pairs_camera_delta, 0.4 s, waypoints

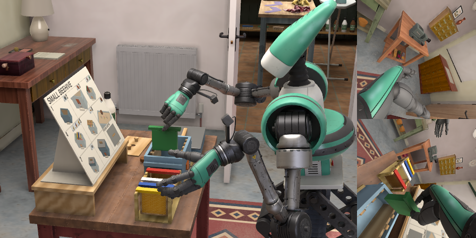R -47 28 1953, -56 73 39, -19 34 -92, 6, tips 15 32 124, 15 62 125, 7 45 63, -10 42 56, -22 42 51. L -30 131 1386, -94 5 35, 23 -69 69, 96, tips 15 12 123, 21 -106 124, 4 -106 125, -13 -107 122, -28 -104 102. Base. Camera 952, 0 -93 -36

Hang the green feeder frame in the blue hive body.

R: position x=+0 y=+54 z=+21 rotation rx=-2.8 ry=-1.1 rz=+0.5 grip=-6 thumb thumb_x=+1 thumb_y=+12 thumb_z=-3 index index_x=+2 index_y=-11 index_z=-3 middle middle_x=+0 middle_y=+0 middle_z=+0 ring ring_x=-1 ring_y=+0 ring_z=+1 little little_x=+0 little_y=+0 little_z=+0 | L: position x=+0 y=+0 z=+0
